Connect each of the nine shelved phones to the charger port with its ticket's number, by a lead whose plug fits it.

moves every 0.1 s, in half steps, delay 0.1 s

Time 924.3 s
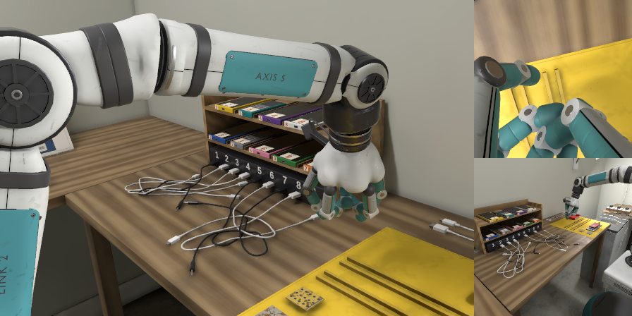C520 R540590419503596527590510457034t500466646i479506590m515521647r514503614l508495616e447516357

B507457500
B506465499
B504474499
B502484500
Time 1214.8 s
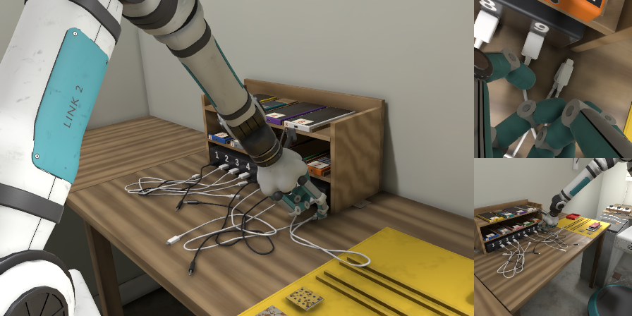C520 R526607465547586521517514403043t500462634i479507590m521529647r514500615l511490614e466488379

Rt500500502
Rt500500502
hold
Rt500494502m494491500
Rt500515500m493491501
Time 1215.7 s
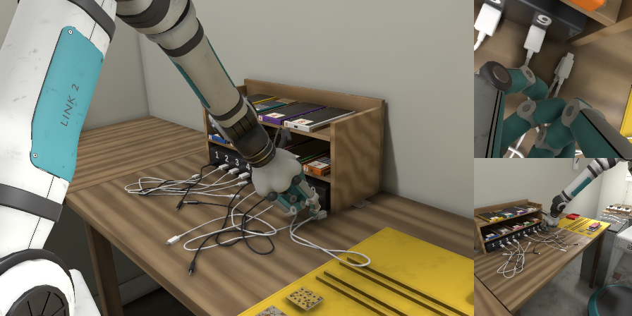C520 R525606464549585520517513402020t500483637i479507590m513518647r514500615l511490614e464488379

Rt500499502
Rt500499502
Rt500499502
Rt500499502
Rt500499502
Rt500499501
Rt500498501
Rt500488502m505507500
Rt500477503
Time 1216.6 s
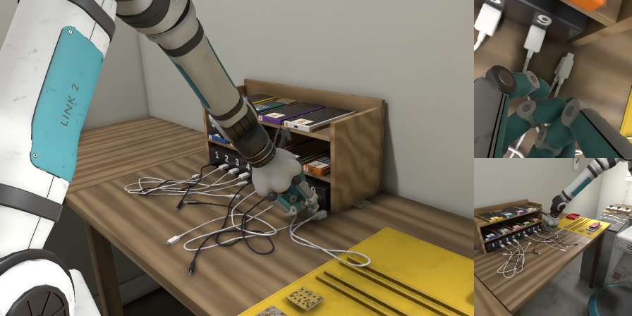C520 R525606464549585520517513402022t500478643i479507590m512517646r514500615l511490614e464488379

Rt500476502
Rt500484501
Rt500492501
hold
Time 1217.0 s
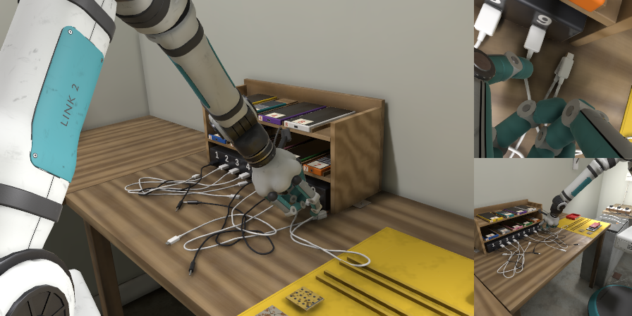C520 R525606464549585520517513402042t500455645i479507590m517523646r514500615l511490614e464488379

Rt500498501
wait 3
Rt500493500m495493500
Rt500516500
Rt500523500
Rt500523500
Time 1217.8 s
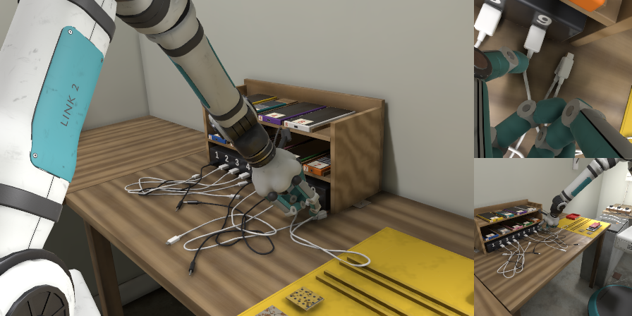C520 R525606464549585520517513402041t500452646i479507590m514519647r514500615l511490614e464488379

Rt500512499
Rt500505500
Rt500502500
Rt500501500
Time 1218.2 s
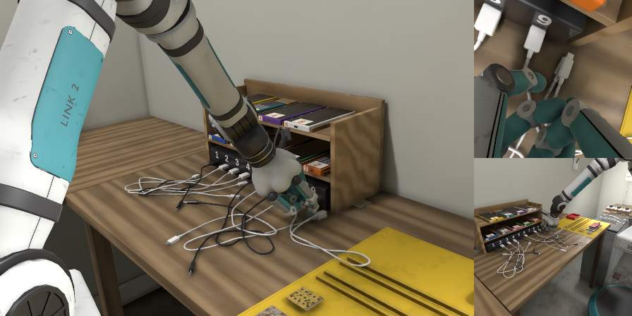C520 R525606464549585520517513402023t500476646i479507590m512516647r514500615l511490614e464488379

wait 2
R505502498498496499500t500501499r499495496l502504496
R513506501498494499500
R520510504498494499500t500501499
R523510504498494499500t500501499r499496496l502504496
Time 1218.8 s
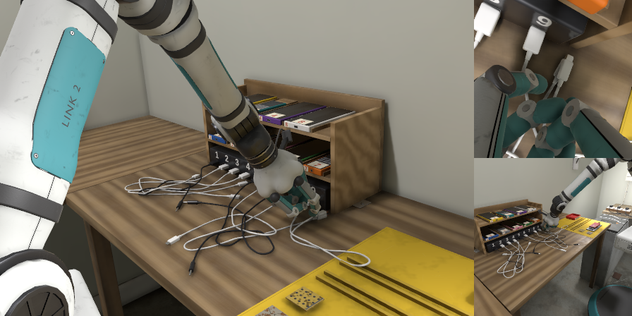C520 R527607464549585520519512403022t500477645i479507591m512516647r514501616l511489615e465488379

R515512502498494499500t500502499
R506512501t500502499
R503508499
R501504498500500500500t500501499
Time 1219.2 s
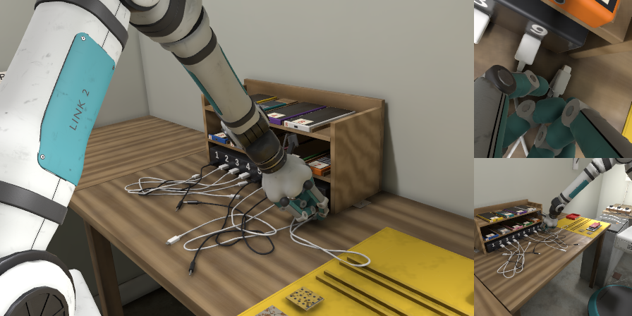C520 R530611465549585521523511403020t500479644i479507591m512516647r514501616l511489615e468491382

R501502498
Rt500501499
R499498497
hold
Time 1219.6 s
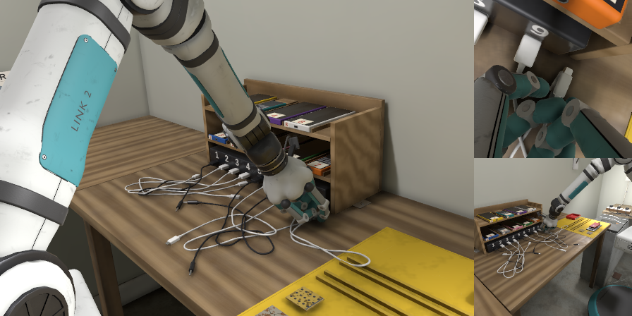C520 R530611465549585520522510403019t500481643i479507591m512516647r514501616l511489615e468491382

Rt500502502m499498500
hold
Rt500502502
Rt500502501m498498500
Rt500502501
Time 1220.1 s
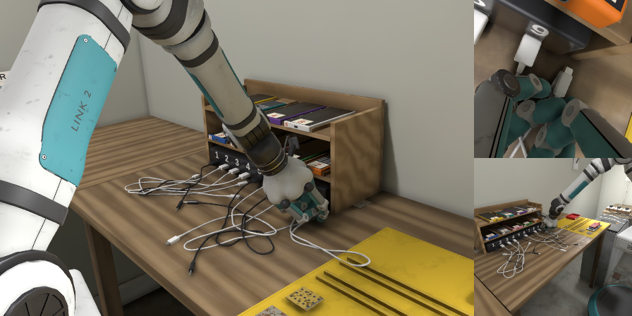C520 R530611465549585520523510403017t500483645i479507591m511515647r514501616l511489615e468491382

Rt500502501m498498500
Rt500502501m499498500
Rt500503501m499498500
Rt500504500m499498500
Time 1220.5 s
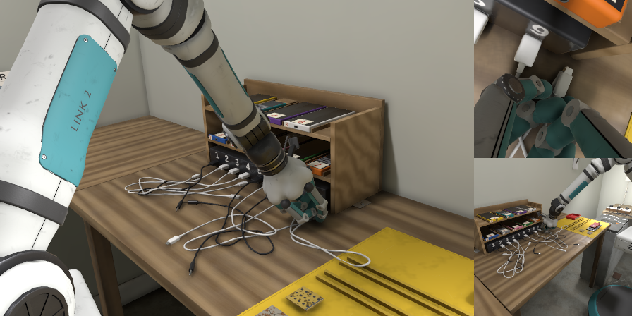C520 R530611465549585520523510403014t500485647i479507591m509513647r514501616l511489615e468491382

Rt500505499m499498500
Rt500508497m498498500
Rt500508496
Rt500508496m498498500
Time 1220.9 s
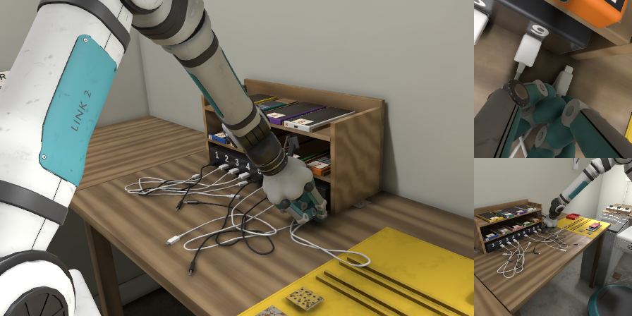C520 R530611465549585521523510403007t500492645i479507591m507511647r514501616l511490615e468491382

Rt500508495m498498499
Rm499497499l502504496
Rt500508496
Rt500508496
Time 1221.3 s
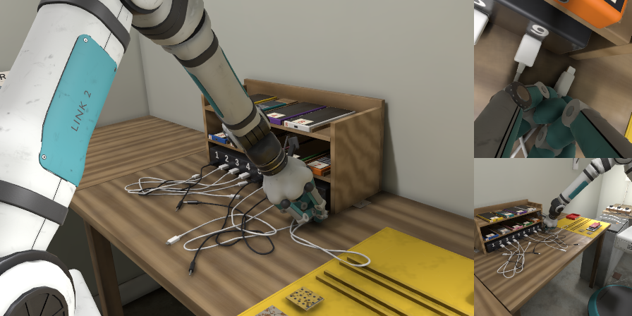C520 R530611465549585521523510403005t500494644i479507591m507510647r514501616l511490615e468491382

hold
Rt500503498l502504496
Rt500500499
R499494497
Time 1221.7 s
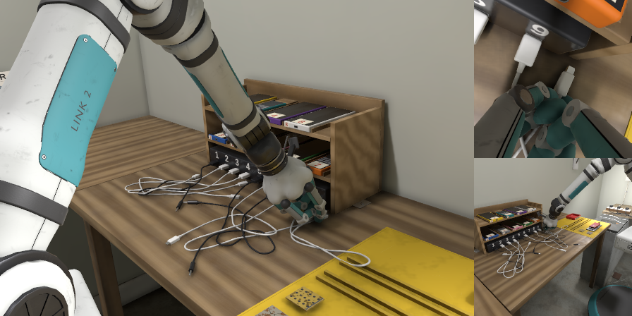C520 R530611465549585520523510403005t500494644i479507591m507510647r513502616l511490615e468491382

R499488497
R499484497
R499488497
Rm499497499
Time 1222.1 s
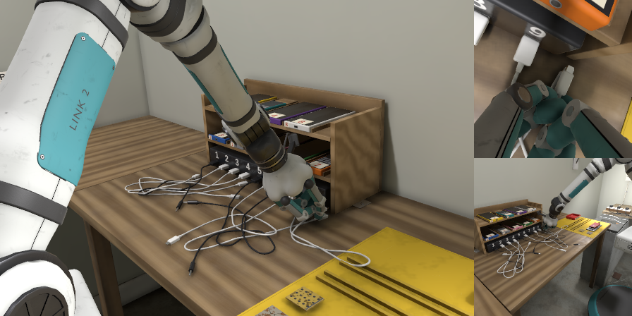C520 R530609465549585520523510403006t500493644i479507591m507510647r513502616l511490615e468490381

Rt500502499
hold
R498496499t500503498
R489490499
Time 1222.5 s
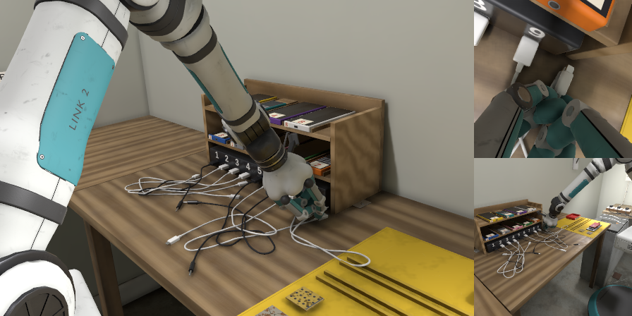C520 R530609465549585520522510403005t500493644i479507591m507510647r513502616l511490615e467490381

R478482499498500499500
R465474501497498498500
R455468502494498499500
R450464504
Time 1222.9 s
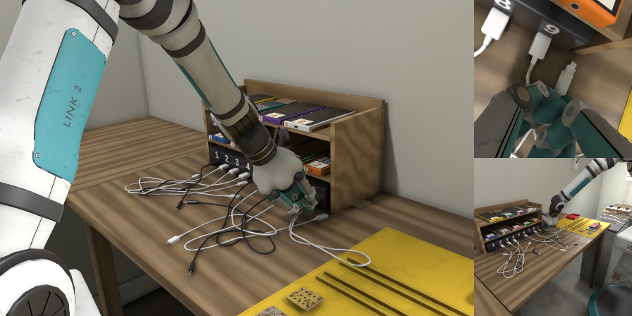C520 R523604466549585519524508403005t500493644i479507591m507510647r513502616l511490615e463488379

R450466507496500500500
R460468519494498499500
R468470533
R473470540497500498500
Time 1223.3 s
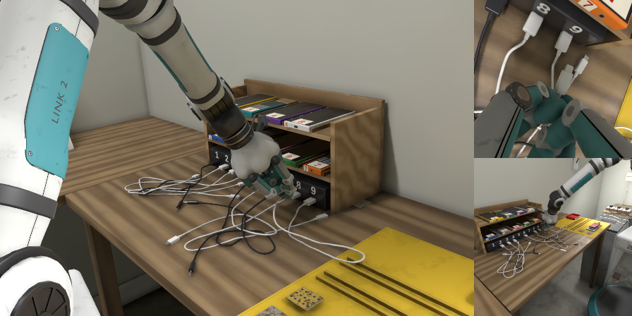C520 R514597470550585516524504403005t500494644i479507591m507510648r513502616l511490615e459486379

R475470545497500498500
R476470546
R476472546498498499500
R479472546497498498500
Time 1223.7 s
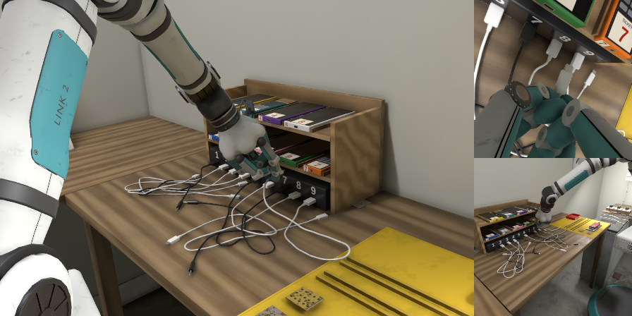C520 R509591481551585515525502403005t500493644i479507591m507510648r513502616l511490615e457490384

R480476544
R493486537498500499500
R508500527498500499500
R515512518498498499500
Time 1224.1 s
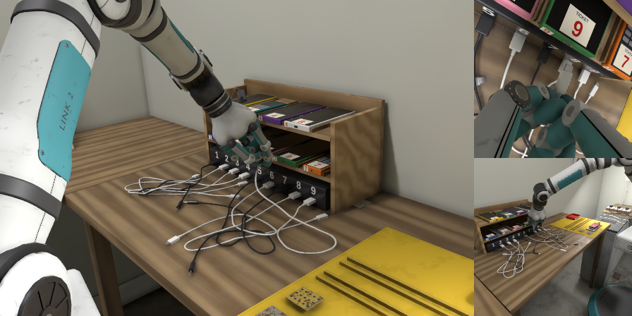C520 R507589489551585513525499403006t500493644i479507591m507509648r513502616l511490615e456493388

R514516512
R509514505
R504510500
R503504499
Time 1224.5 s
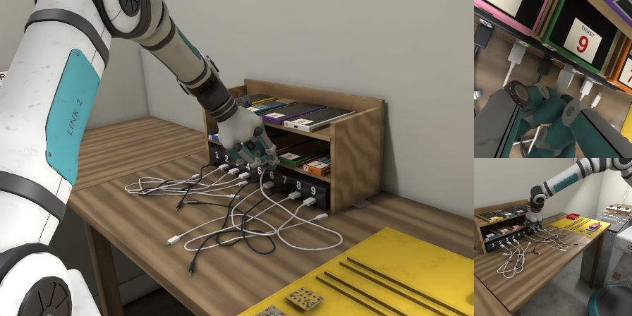C520 R509592492551585513526499403006t500493644i479507591m507509648r513502616l511490615e457497392

R501500498
hold
hold
R501496498494506499500
R502496501489510499500
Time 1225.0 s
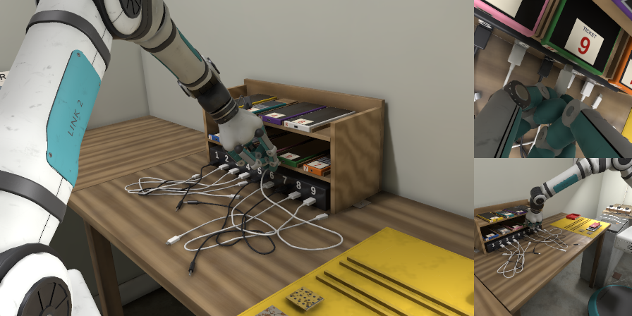C520 R510593492551585512525498403006t500493644i479507591m507509648r513502616l511490615e458499394

R501500503488512498500
R500498500489510499500
R499498497494506499500
hold
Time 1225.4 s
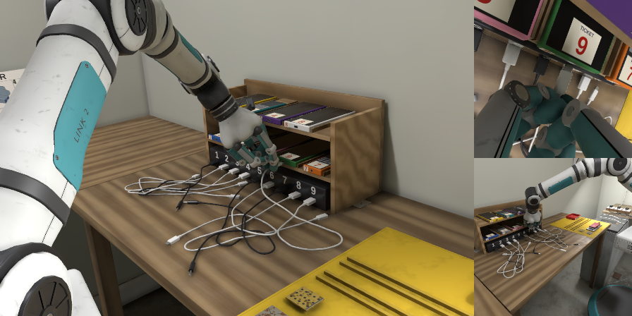C520 R510593492553585501518490402006t500493644i479507591m507509648r513502616l511490615e458504397

hold
R500496500
hold
R501498498
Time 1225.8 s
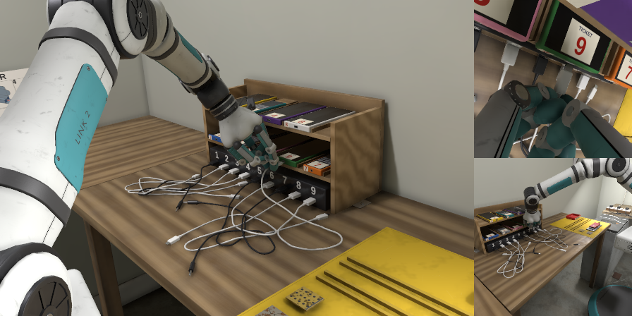C520 R510593493553585500517489402006t500493644i479507591m507509648r513502616l511490615e458504398

R501498498
hold
R501496498
R503496499
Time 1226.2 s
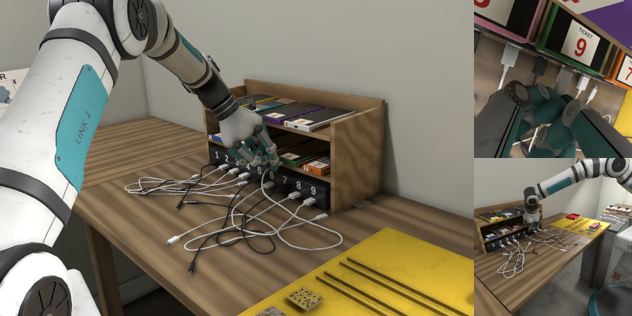C520 R511593493553585500517489402006t500493644i479507591m507509648r513502616l511490615e458505398

R503498499
R503498499
hold
R502498501
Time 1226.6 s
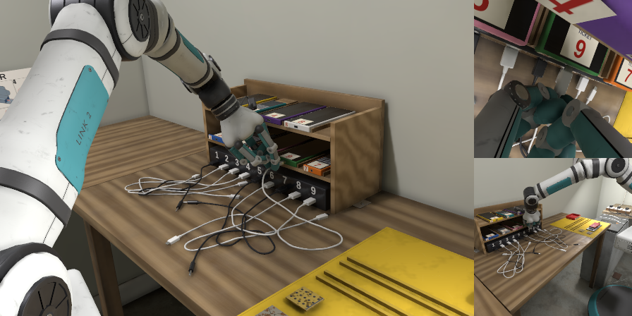C520 R511593493553585500517489402005t500493644i479507591m507509648r513502616l511490615e458505399

Rt500506497
Rt500507497
Rt500508496
R502496497t500506496
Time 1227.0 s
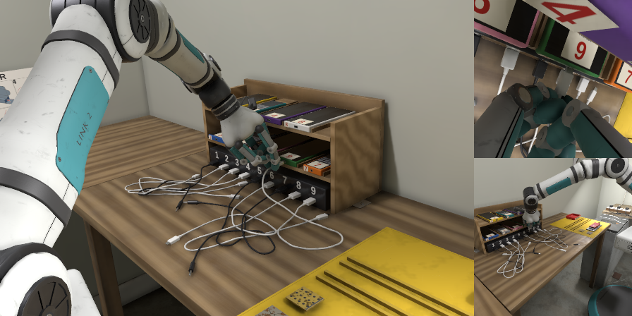C520 R511593493553585500517489402005t500495643i479507591m507511648r513502616l511491615e458506399

Rt500503498r499495496
Rt500501499
R501498498
hold
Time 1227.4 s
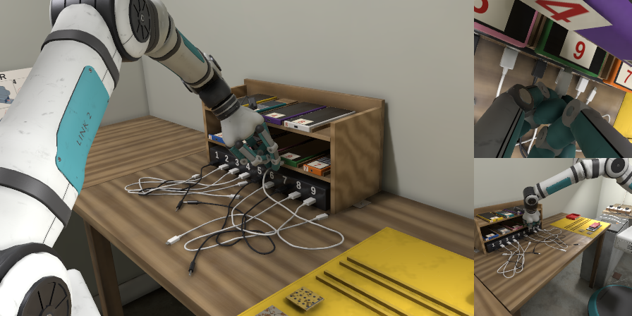C520 R511593493553585500517489402005t500495643i479507591m507511648r513502616l511491615e458505399

hold
R501498498504498497500
R501498498506498494500
R499498497507496492500
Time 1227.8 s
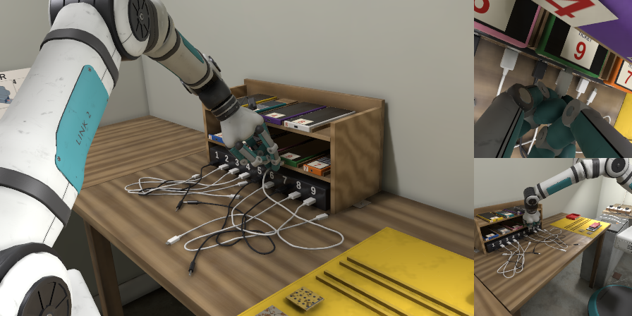C520 R511593493554584501518490402005t500495643i479507591m507510648r513502616l511491615e458505398

R501498498508496493500
R501496498508496493500
R501496498507496492500
R501498498507498492500
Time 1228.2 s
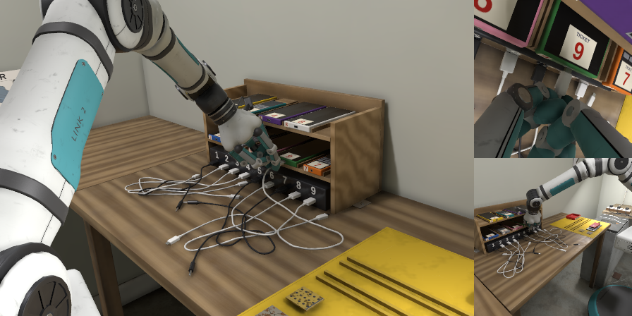C520 R511593493558581507520494402005t500495643i479507591m507510648r513502616l511491615e457502397

R501498498507498495500
hold
R503498499501498498500
R504498500
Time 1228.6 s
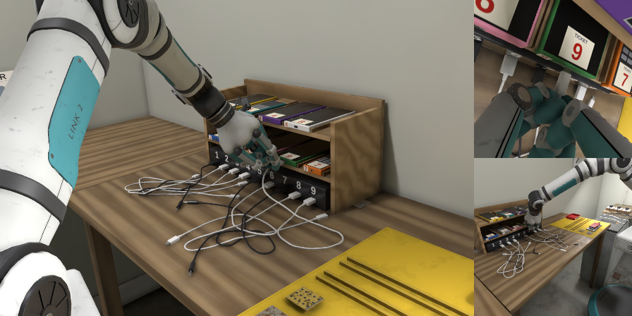C520 R511593493560579511521497402005t500495643i479507591m507510648r513502616l511491615e456501395

R504496500
R506496501t500503498
Rt500504497
R506498501t500505497
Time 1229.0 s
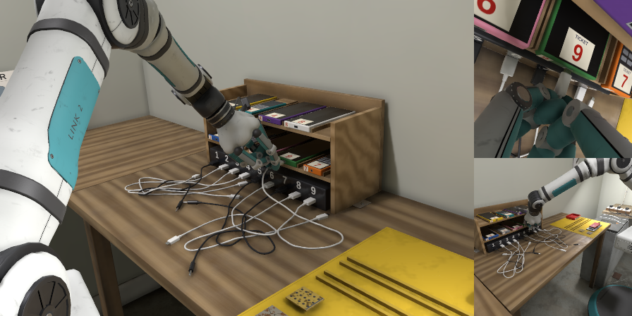C520 R511593494561579511522497403005t500495642i479507591m507511648r513502616l511491615e456501396

R508500502t500507495
Rt500508495
R508498502t500506496
hold
